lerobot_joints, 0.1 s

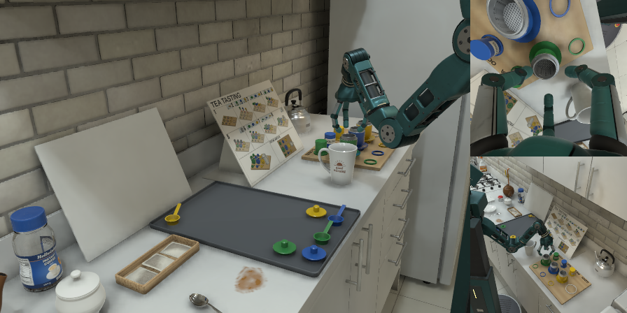R joints 80 33 109 -19 -107 -161, 125 -460 132, 1 2 -100, 36 93 3, 62, tips 0 -39 153, 34 20 152, -34 20 152. Torso joints 722. Base. Camera 899 746 539, -27 -90 -34, -95 30 -5
{"j1.pos": 80.3, "j2.pos": 33.2, "j3.pos": 108.7, "j4.pos": -19.4, "j5.pos": -106.6, "j6.pos": -160.7, "grip.pos": 42, "thumb_x.pos": 0.0, "thumb_y.pos": -38.8, "thumb_z.pos": 152.8, "index_x.pos": 34.1, "index_y.pos": 19.7, "index_z.pos": 152.1, "middle_x.pos": -33.9, "middle_y.pos": 19.6, "middle_z.pos": 152.3, "t1.pos": 722.2, "forward.pos": 0.0, "left.pos": 0.0, "turn_left.pos": 0.0}

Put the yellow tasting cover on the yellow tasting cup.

{"j1.pos": 79.9, "j2.pos": 33.1, "j3.pos": 109.6, "j4.pos": -19.4, "j5.pos": -107.3, "j6.pos": -160.9, "grip.pos": 40, "thumb_x.pos": 0.0, "thumb_y.pos": -35.8, "thumb_z.pos": 152.3, "index_x.pos": 32.1, "index_y.pos": 18.9, "index_z.pos": 152.0, "middle_x.pos": -31.3, "middle_y.pos": 18.4, "middle_z.pos": 152.3, "t1.pos": 722.2, "forward.pos": -0.2, "left.pos": 0.0, "turn_left.pos": 0.0}
